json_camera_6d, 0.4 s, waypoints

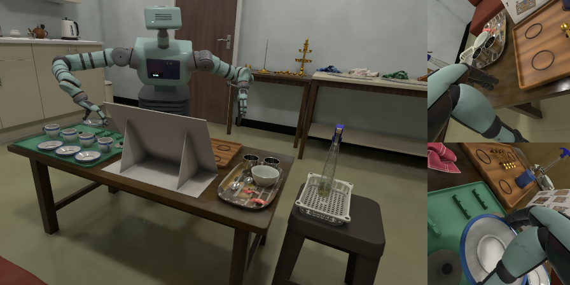R -568 -92 1253, -6 93 36, 98 12 -15, 81, tips 13 -19 99, 18 93 102, 3 88 106. L 143 -168 1383, -6 93 36, -11 -37 92, 81, tips 13 11 103, 18 -89 104, 3 -89 105. Base. Camera 497, 6 -93 -36
{"right": {"position": [-0.568, -0.092, 1.253], "rotation": [0.182, -0.343, 0.922, 0.982, 0.119, -0.150], "gripper": 0.081, "thumb": [0.013, -0.019, 0.099], "index": [0.018, 0.093, 0.102], "middle": [0.003, 0.088, 0.106]}, "left": {"position": [0.143, -0.168, 1.383], "rotation": [-0.993, -0.016, -0.121, -0.107, -0.368, 0.924], "gripper": 0.081, "thumb": [0.013, 0.011, 0.103], "index": [0.018, -0.089, 0.104], "middle": [0.003, -0.089, 0.105]}, "base": [0.000, 0.000, 0.000]}

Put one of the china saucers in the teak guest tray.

{"right": {"position": [-0.470, -0.096, 1.282], "rotation": [0.004, -0.362, 0.932, 0.998, 0.054, 0.016], "gripper": 0.081, "thumb": [0.013, -0.016, 0.100], "index": [0.018, 0.090, 0.103], "middle": [0.003, 0.085, 0.106]}, "left": {"position": [0.143, -0.168, 1.383], "rotation": [-0.992, -0.016, -0.121, -0.107, -0.367, 0.924], "gripper": 0.081, "thumb": [0.013, 0.010, 0.103], "index": [0.018, -0.089, 0.104], "middle": [0.003, -0.090, 0.105]}, "base": [0.000, 0.000, 0.000]}
